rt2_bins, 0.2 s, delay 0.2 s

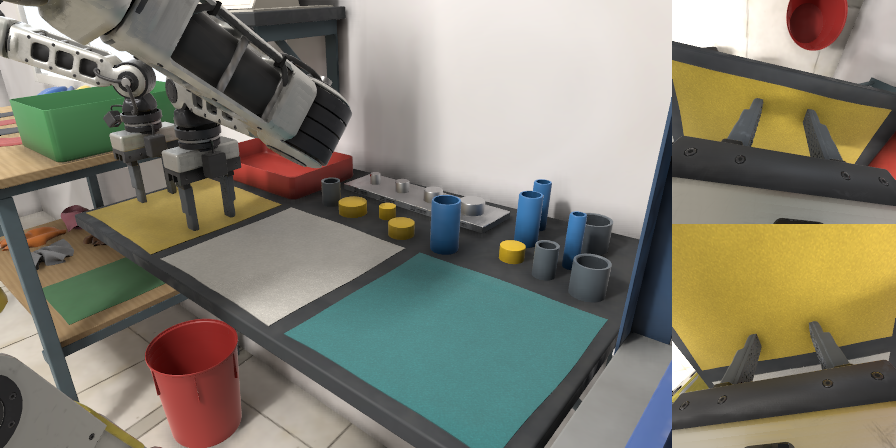R 392 -50 13, 0 0 -100, 95 -32 0, 60. L 453 130 14, 0 0 -100, 95 -32 0, 51. Base. Camera -208 -585 335, 81 41 -41, 43 -90 -4

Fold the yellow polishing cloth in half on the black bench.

0 128 128 128 128 128 128 142 128 128 128 128 128 128 149 128 128 128
